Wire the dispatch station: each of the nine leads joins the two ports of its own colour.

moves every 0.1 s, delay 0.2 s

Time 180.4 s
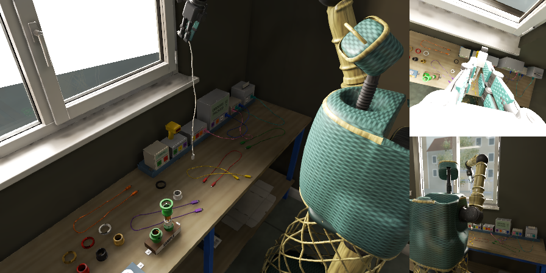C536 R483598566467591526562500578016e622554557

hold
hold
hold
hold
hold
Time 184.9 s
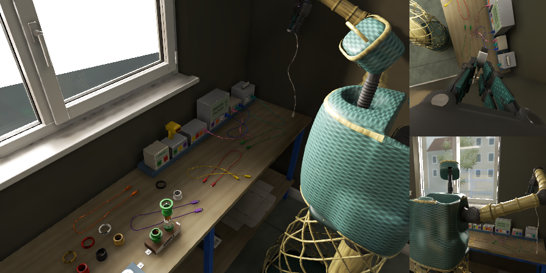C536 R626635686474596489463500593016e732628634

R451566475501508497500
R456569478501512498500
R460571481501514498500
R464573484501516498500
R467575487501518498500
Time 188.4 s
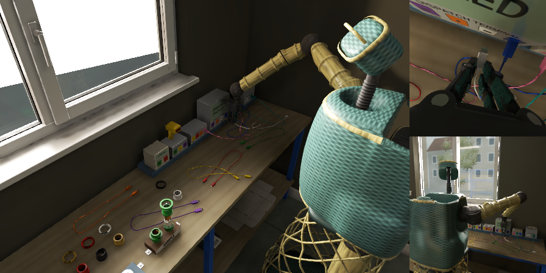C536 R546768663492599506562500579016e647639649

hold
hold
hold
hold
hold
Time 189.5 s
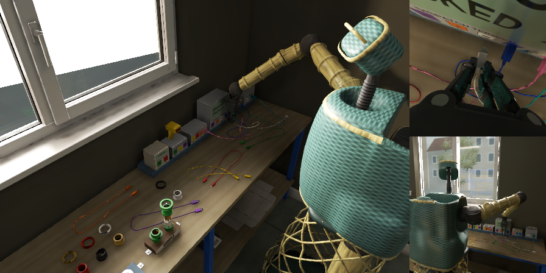C536 R545767664491599506562500579016e646639649

R494498501
R490498502
R490499503
R492500504
R493499504
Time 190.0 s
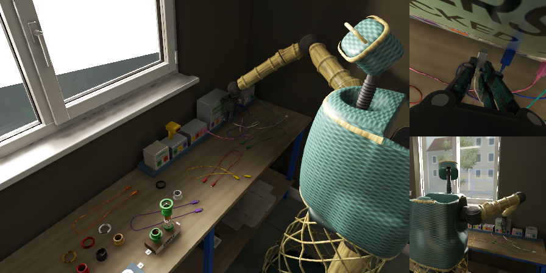C536 R543767664491599506561500579016e645639648

R494499505
R496499503
hold
hold
R496499503501501501500
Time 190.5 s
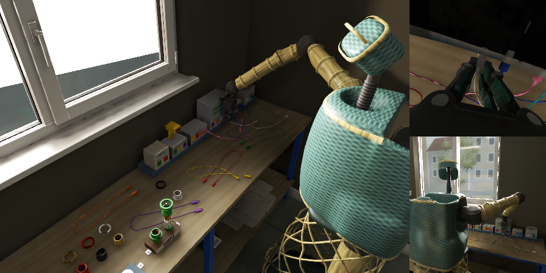C536 R541767666492600506561500579016e642640648

R494499505502501502500
R493499505503500503500e501503501
R492499506503500504500e502502501
R493499506
R494498505502500503500
hold
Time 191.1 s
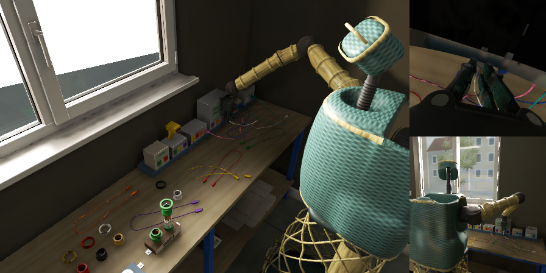C536 R539767667490599508562500579016e642641648

hold
R497498502
R500498500
R501498499
hold
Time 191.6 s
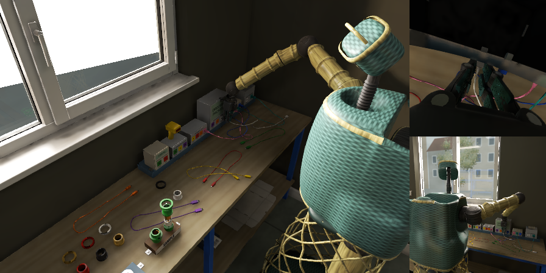C536 R539767667489599508562500579016e642640648

hold
R500499499500500500500
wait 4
R500499499
hold
hold
R500499499500500500514
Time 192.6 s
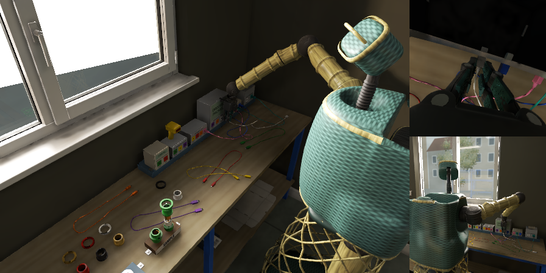C536 R539767667488599509562500578016e643640648

hold
hold
R500500500
R501499500
R503495498
R505489496501500501500
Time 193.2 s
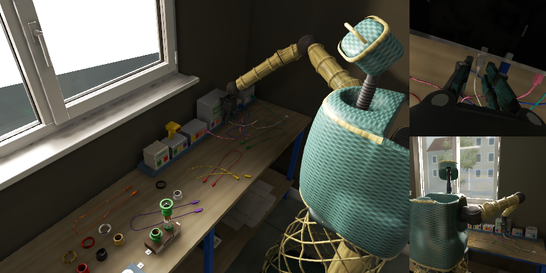C536 R539767667488599509562500578030e643640648

R510482493
R516479493500503500500
R528482500499509499500e526485501
R540488508499515498500e534489503
R549495515498520498500e538492503
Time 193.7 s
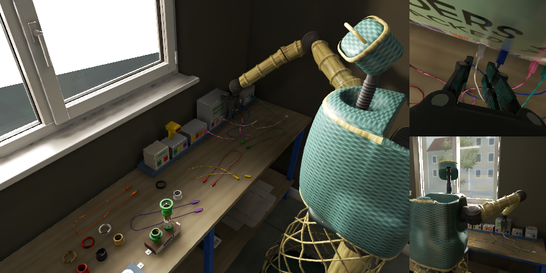C536 R544761665488599510563500577030e648634648

R553500518498523498500e539496503
R555502519498524498500
R555501520498525498500
R555501519498525498500e542500500
R555501519497525499500
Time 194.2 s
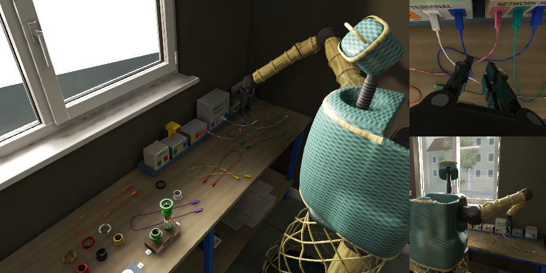C536 R573758673494599510589500545030e673629649

R555502520497524499500
R554501520498524499500e544504496
R553501519498524499500e545508495
R554501519498524499500e544510494
R555501520498525499500e545510492
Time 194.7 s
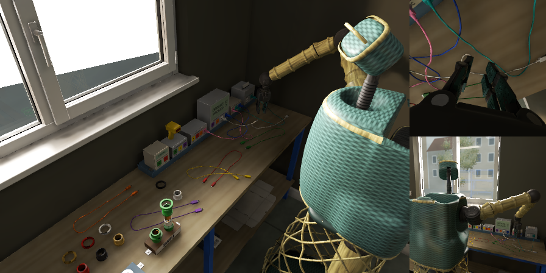C536 R603759684499600507600501500030e698632647

R554502520498525500500e544513491
R553506519498523500500e543515490
R551510518498522500500e538519491
R543514516498518500500e531519492
R535518513499514500500
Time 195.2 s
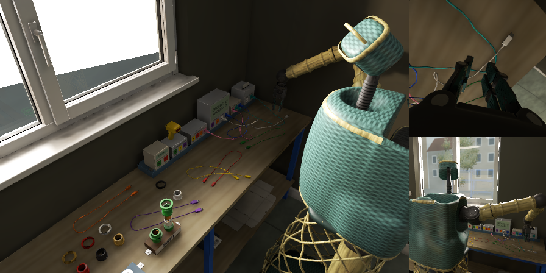C536 R630761694500600502592501460030e719638643

R525517509500509499500
R516513505500506499500
R508507502500504500500
R503503500
hold
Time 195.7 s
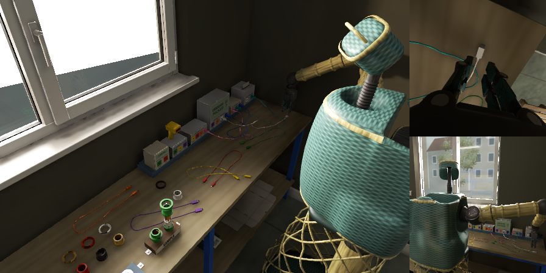C536 R648770701500600499579500439030e729646640

R498498497
hold
hold
hold
hold
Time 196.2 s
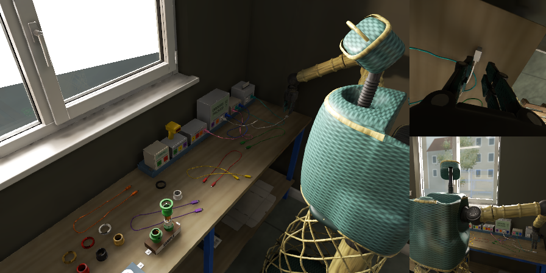C536 R649771701500600500578500438030e730646640

R498499497
R498499497
R498499498
hold
hold
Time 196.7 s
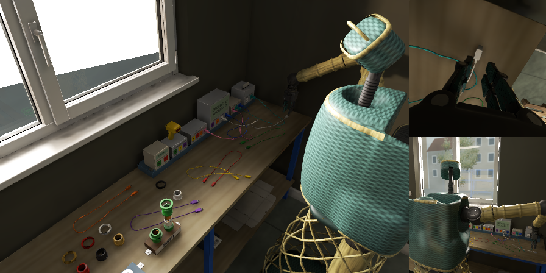C536 R648770700500600500578500438030e729645640

hold
R501511502
R501522504500501500500e488508507
R501528504e484510509
R500528504e485510508
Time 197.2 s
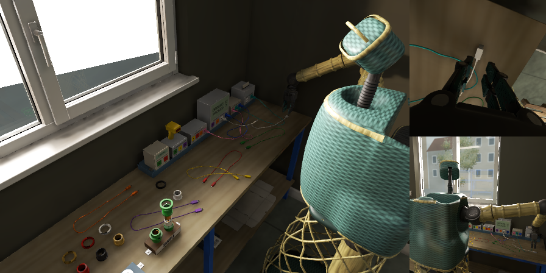C536 R648772701500600500578500438030e726646642

R501523502
R502518501
R502511501
R501506500
hold
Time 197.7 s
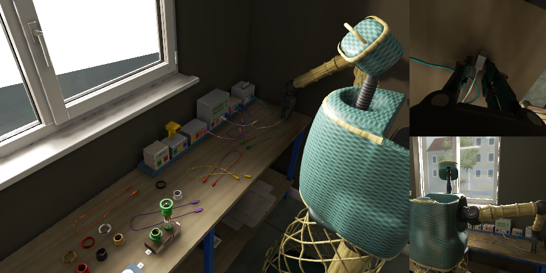C536 R648784702500600500578500437030e720649645

hold
hold
hold
hold
R502505499500500498470
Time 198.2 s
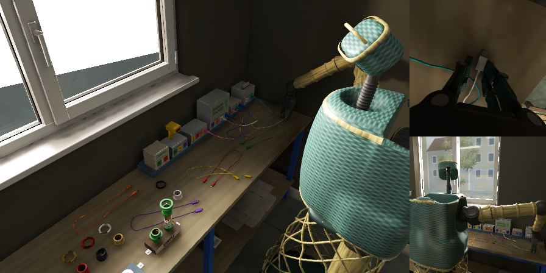C536 R647784702498600500578501437030e721650645

hold
hold
hold
hold
hold
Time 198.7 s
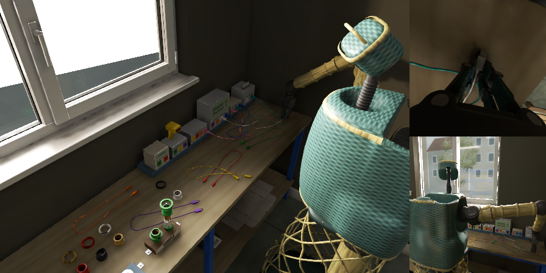C536 R647784702498600500578502437016e721650645

R503497498
R503488498500499498500
R501474498500493499500e515495493
R499462498500486500500e521497491
R497452499500480500500e523496489
R493448500500474499500e517494491
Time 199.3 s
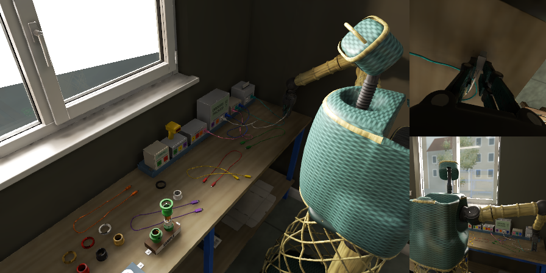C536 R649775702499600500584501446016e727648642

R482455503500468499500e500490498
R470464507500465499500e479485507
R459478510500464499500e460483514
R450489513500464500500e450487517
R446496514500464500500e445496518
